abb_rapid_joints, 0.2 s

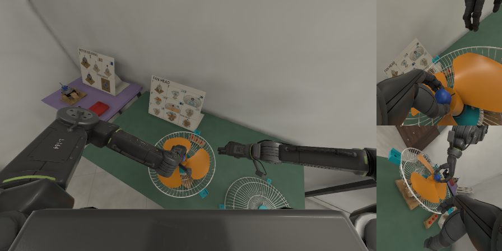R joints 76 72 -122 126 33 -14 4, 368 -192 213, 29 2 -96, 25 96 10, 64, tips 13 1 105, 19 77 106, 6 78 106, -8 34 56, -18 33 50. L joints 72 27 -123 124 13 -75 106, 360 32 186, 0 0 -100, -96 29 0, 28, tips 13 -18 105, 20 -59 106, 5 -58 106, -8 -34 56, -18 -33 50. Torso joints 870. Base. Head 0 54. Camera 126 -1 790, 58 0 -81, 0 -100 0
T_ROB_R: MoveAbsJ [76.3,72.4,-122.5,125.6,33.3,-13.7,4.2], vmax, fine, tool0;
T_ROB_R: g_MoveTo 64.0;
T_ROB_R: Set_thumb [12.7,1.1,104.5];
T_ROB_R: Set_index [19.5,77.2,105.5];
T_ROB_R: Set_middle [5.7,78.1,105.6];
T_ROB_R: Set_ring [-8.0,33.9,55.5];
T_ROB_R: Set_little [-17.7,33.1,50.1];
T_ROB_L: MoveAbsJ [72.3,27.2,-122.8,124.4,12.6,-74.6,105.6], vmax, fine, tool0;
T_ROB_L: g_MoveTo 28.1;
T_ROB_L: Set_thumb [12.9,-17.6,104.7];
T_ROB_L: Set_index [20.3,-58.5,105.9];
T_ROB_L: Set_middle [5.4,-58.1,105.9];
T_ROB_L: Set_ring [-8.0,-33.7,55.7];
T_ROB_L: Set_little [-17.8,-32.8,49.9];
Set_torso [869.6];
Set_base [0.0,0.0,0.0];
Set_head [0.1,54.4];

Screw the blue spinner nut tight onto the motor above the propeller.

T_ROB_R: MoveAbsJ [76.2,72.5,-122.4,125.7,33.2,-13.7,4.2], vmax, fine, tool0;
T_ROB_R: Set_thumb [12.6,1.2,104.5];
T_ROB_R: Set_index [19.5,77.3,105.5];
T_ROB_R: Set_middle [5.6,79.0,105.6];
T_ROB_R: Set_ring [-8.0,33.9,55.6];
T_ROB_R: Set_little [-17.6,33.1,50.1];
T_ROB_L: MoveAbsJ [75.8,30.2,-126.3,124.6,9.7,-61.6,97.4], vmax, fine, tool0;
T_ROB_L: g_MoveTo 11.0;
T_ROB_L: Set_thumb [13.9,-34.6,100.7];
T_ROB_L: Set_index [19.3,-52.5,103.9];
T_ROB_L: Set_middle [5.4,-51.1,102.9];
T_ROB_L: Set_ring [-8.0,-33.7,53.7];
T_ROB_L: Set_little [-17.8,-32.8,47.9];
Set_base [0.1,-0.1,0.0];
Set_head [0.2,54.4];
